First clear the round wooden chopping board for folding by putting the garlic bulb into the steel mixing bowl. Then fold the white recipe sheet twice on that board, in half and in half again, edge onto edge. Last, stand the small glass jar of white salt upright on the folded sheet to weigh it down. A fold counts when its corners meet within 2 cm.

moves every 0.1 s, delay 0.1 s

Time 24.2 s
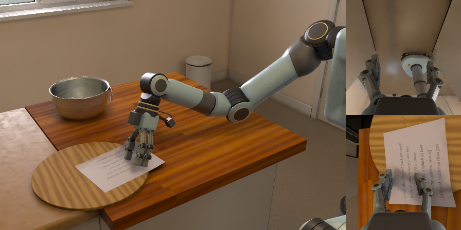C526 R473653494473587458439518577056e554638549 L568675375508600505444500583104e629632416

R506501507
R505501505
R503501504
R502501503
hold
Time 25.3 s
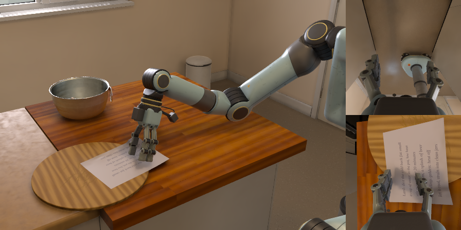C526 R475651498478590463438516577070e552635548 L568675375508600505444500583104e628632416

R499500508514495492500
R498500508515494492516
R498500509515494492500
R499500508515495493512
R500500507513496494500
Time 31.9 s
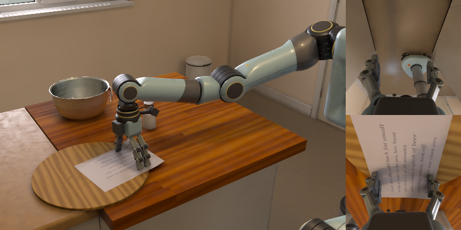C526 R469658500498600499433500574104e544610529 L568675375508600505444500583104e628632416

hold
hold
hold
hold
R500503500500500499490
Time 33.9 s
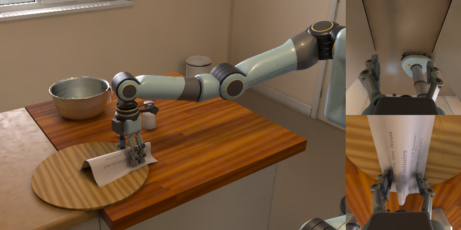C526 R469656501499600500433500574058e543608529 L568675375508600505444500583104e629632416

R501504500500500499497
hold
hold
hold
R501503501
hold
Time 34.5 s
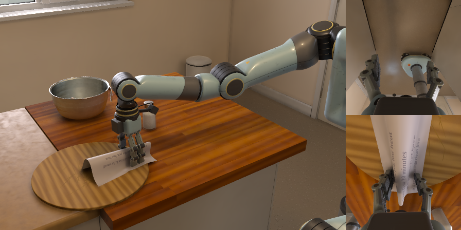C526 R469656500500600500433500574055e543608529 L568675375508600505444500583104e629632416

R501504501
hold
hold
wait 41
R501502500501500500490
R501500500501500500490
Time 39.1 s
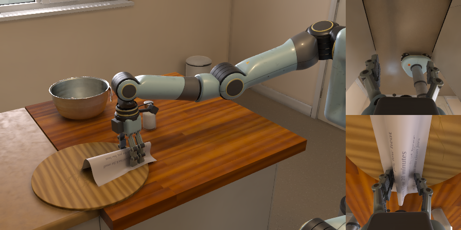C526 R469656500499600500433500574055e543608529 L568675375508600505444500583104e629632416

R501497500501500499490
R501494500500500499490
R501491500500500500490
R500490501500500500490
R500490500500500500490
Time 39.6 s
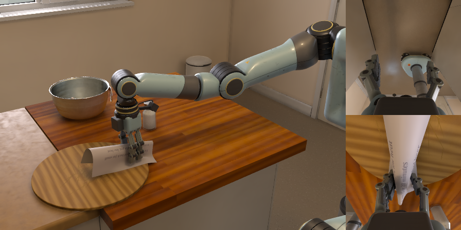C526 R469653500500600500433500574029e543606528 L568675375508600505444500583104e628632416

R500491500500500500490
R501493500500500500490
R501494501500500500490
R500496501500500500492
R500498500500500500495
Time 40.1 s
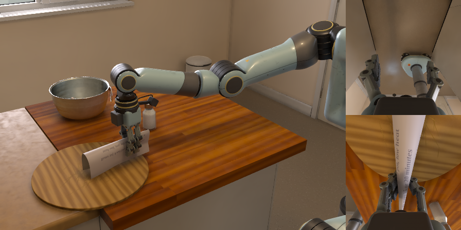C526 R469649500500600500433500574005e543605528 L568675375508600505444500583104e629632416

hold
hold
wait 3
R498496506505502505500
R495493511510505509500
R494492513513506510500
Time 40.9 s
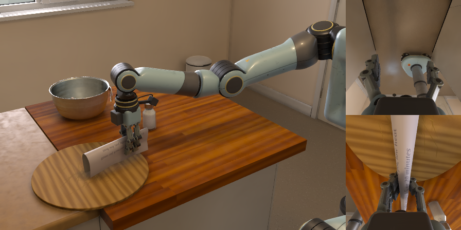C526 R468648502495600505435493576002e544608528 L568675375508600505444500583104e629632416

R493493513513505510500
R494494513513505510500
R494495514513506509500
R494497514513506509500
R493498513514505509500
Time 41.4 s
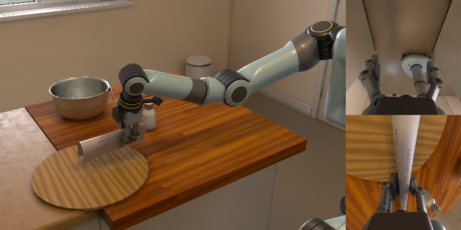C526 R464645509480593530447464577002e546612524 L568675375508600505444500583104e628632416

R493499513514505509500
R493500513514505509500
R494502513514505508500
R494502513514505508500
R493502513514505508500
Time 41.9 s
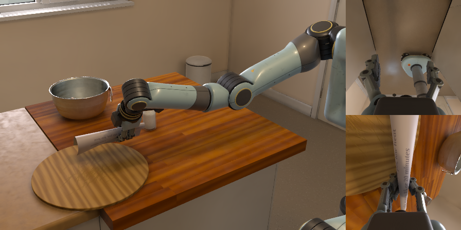C526 R460645516471579555462438569002e548612520 L568675375508600505444500583104e629632416

R494505512513504508500
R499510503510501507500
R504515493507499505500
R507516487500499501500
R508514485493500497500
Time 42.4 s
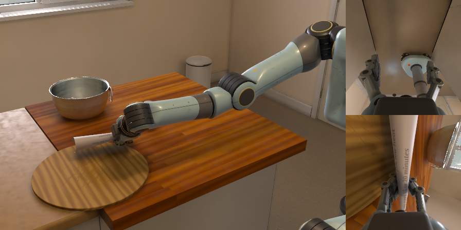C526 R460651518465563569473423557002e550612516 L568675375508600505444500583104e629632416

R507510487487501494500
R506507488484501493500
R504504492483501492500
R503503496484501491500
R502503497484501490500
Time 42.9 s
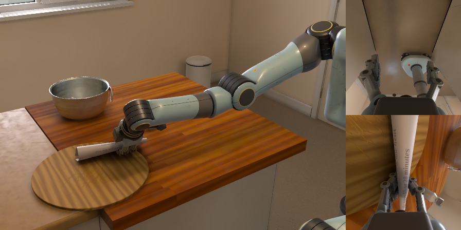C526 R462655512474582551466443575002e548610520 L568675375508600505444500583104e628632416

R502503496484501490506
R503504496484501491500
R503504495483500492512
R503503495482500493500
R503503494482500493513
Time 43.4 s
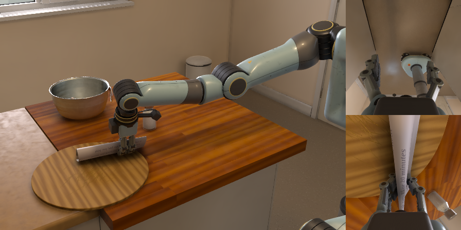C526 R463656510489597523460474588013e543606527 L568675375508600505444500583104e629632416

R504502493483500493500
R504502493484500493520
R504501493485500494500
R504500493486500495523
R504499494486500495500
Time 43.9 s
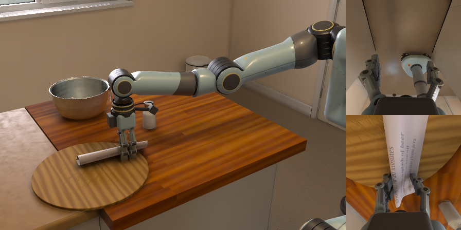C526 R465655506500600494458505591044e541605533 L568675375508600505444500583104e629632416

R503499495486501494520
R502497497485501495500
R501496499484501496508
R500496501486501498500
R500497503490501499500
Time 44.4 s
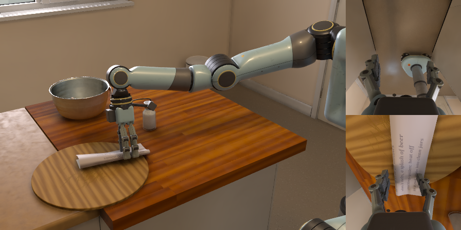C526 R466653504508594468461532586071e539605541 L568675375508600505444500583104e628632416

R500499502495501499500
hold
hold
hold
hold
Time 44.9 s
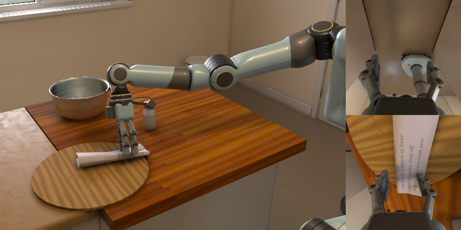C526 R466652504508592462462538584071e539606542 L568675375508600505444500583104e629632416

R499501504498500500484
R498501507496501500500
R498503506500500500500
R500504503506499501500
R501503499510499502500
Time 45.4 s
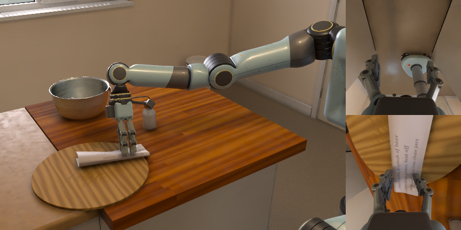C526 R465653506508592462461537584055e539605543 L568675375508600505444500583104e628632416

R501504499511499503500
R501504499510499502500
R501504500510500502500
R501504499510500502500
R501505500510499502500
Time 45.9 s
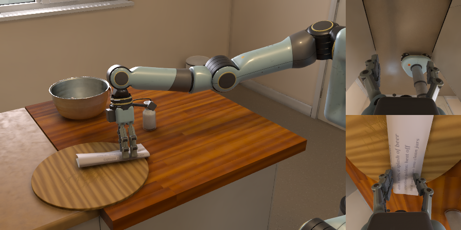C526 R465654505504598479459521589055e540605538 L568675375508600505444500583104e629632416

R501506500513499503500
R501507500515500505500
R501506499511500503500
hold
R500503501501500500500
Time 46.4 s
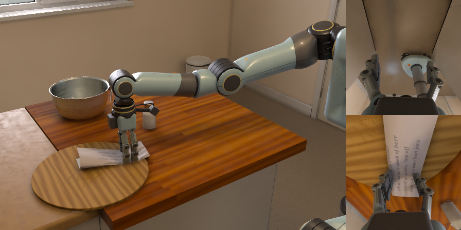C526 R465656505499600499458500591056e541604531 L568675375508600505444500583104e628632416

hold
hold
hold
hold
R500503501500498500500
R500503501500487500500
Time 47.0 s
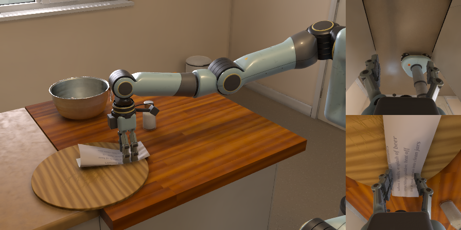C526 R465656505499600499457500590056e542605531 L568675375508600505444500583104e629632416

R500503501500474500500
R501503501501464500500
R501503501501458500500
R501503501500454500500
R500503501500453500500
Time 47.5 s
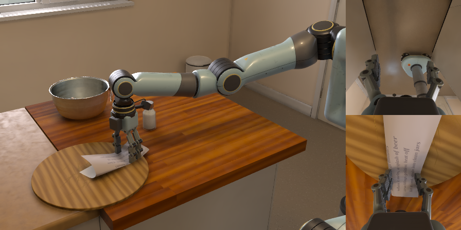C526 R465656505499600499411499545057e542605531 L568675375508600505444500583104e629632416

R500503501501453500500
R500503501501455500500
R500503501500460500500
R500503501500467500500
R500503501500480500500
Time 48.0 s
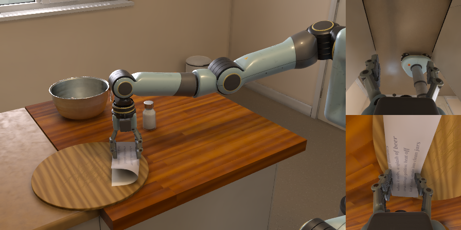C526 R465656505499600499404499472057e541604531 L568675375508600505444500583104e629632416

hold
hold
hold
R502496502500500501500
R504488502499500502500
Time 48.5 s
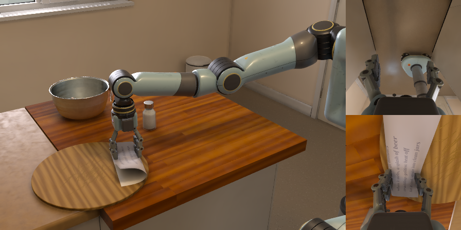C526 R466655505499600500406499466057e542606531 L568675375508600505444500583104e629632416

R509478504498502504500
R515473505497504506500
R518478502494515506500
R516486499492530504497
R514493495490540501500
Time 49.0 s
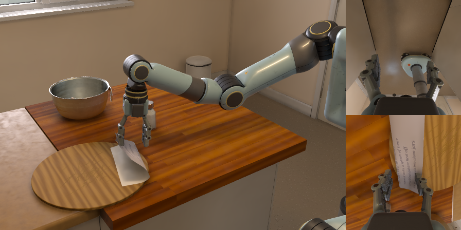C526 R473645506488599493401487489057e547623538 L568675375508600505444500583104e628632416

R512496493488545499495
R511497493488547499500
R511497493488547499497
R511497492488546499500
R511497492488546498500
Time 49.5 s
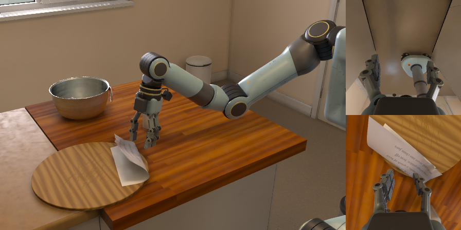C526 R479643502478596484428495569049e551632542 L568675375508600505444500583104e628632416

R509497494490539498500
R507498496493529499500
R504499498496516500500
R502500499498506500500
hold
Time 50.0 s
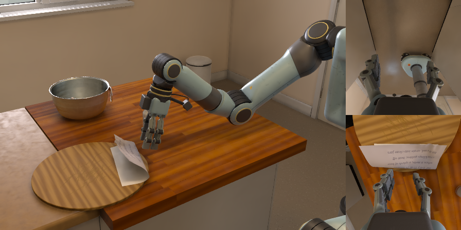C526 R482642500472595484466506594049e554636541 L568675375508600505444500583104e628632416

hold
R496505497503502495500
R492510494505504491500
R491511492507503488500
R492510495508501487500
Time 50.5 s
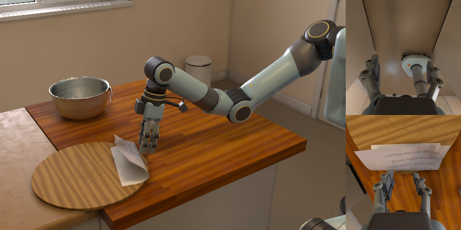C526 R479645498481597489470505595049e553632537 L568675375508600505444500583104e629632416

R493509497508500487500
R492510498507499489500
R492513497504499493500
R493516497
R495516498
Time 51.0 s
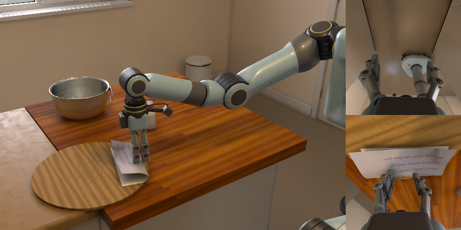C526 R475653496500600500470500595049e546614527 L568675375508600505444500583104e629632416

R496513499500500501500
R498507500
hold
hold
R501503501501500500493
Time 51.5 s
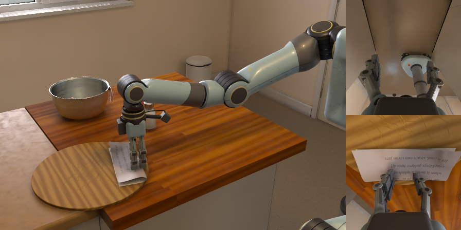C526 R473656496499600500470500595049e546614527 L568675375508600505444500583104e629632416

R500504501500500500500
R500504501500500500490
R499504502
hold
R500504500
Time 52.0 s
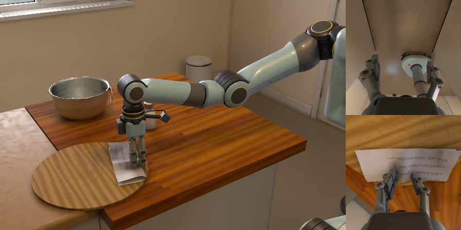C526 R473656496499600500470500595038e546613527 L568675375508600505444500583104e628632416

hold
hold
R500503501500500499505
R499503502501501499500
R499502503502501499509
R500502503
